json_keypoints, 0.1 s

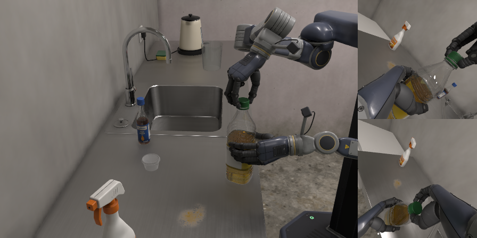R 605 -92 272, 0 -1 -100, 97 -24 0, 28, tips 15 26 124, 24 69 125, 6 69 125, -10 42 56, -22 42 51. L 604 -90 140, 13 -98 -17, -99 -13 0, 74, tips 15 -4 124, 22 -93 125, 4 -93 125, -13 -92 122, -28 -89 109. Camera 1326 551 729, -53 -70 -47, -79 62 -4
{"right": {"points": [605.0, -91.3, 391.7, 581.0, -86.5, 271.8, 628.1, -98.0, 271.7], "thumb": [15.0, 25.7, 124.1], "index": [24.1, 69.2, 125.0], "middle": [6.4, 69.2, 124.7], "ring": [-10.1, 41.9, 56.3], "little": [-21.8, 41.6, 51.1]}, "left": {"points": [588.3, 27.2, 160.7, 557.8, -96.3, 139.7, 650.9, -83.6, 140.0], "thumb": [15.0, -3.9, 124.4], "index": [21.5, -92.8, 125.5], "middle": [4.2, -93.0, 125.5], "ring": [-12.6, -92.3, 122.3], "little": [-27.6, -89.2, 108.9]}}

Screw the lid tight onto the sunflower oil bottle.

{"right": {"points": [606.3, -90.7, 391.1, 592.3, -81.1, 271.2, 618.3, -101.7, 271.1], "thumb": [17.4, 45.6, 118.0], "index": [22.7, 59.1, 122.4], "middle": [6.2, 58.6, 121.1], "ring": [-10.1, 42.4, 55.8], "little": [-21.3, 41.5, 51.0]}, "left": {"points": [588.7, 27.2, 160.2, 565.7, -95.2, 139.4, 643.9, -84.5, 139.5], "thumb": [16.2, -47.0, 117.3], "index": [21.0, -66.7, 124.5], "middle": [4.8, -79.0, 124.3], "ring": [-12.7, -86.1, 122.5], "little": [-27.1, -88.4, 109.8]}}
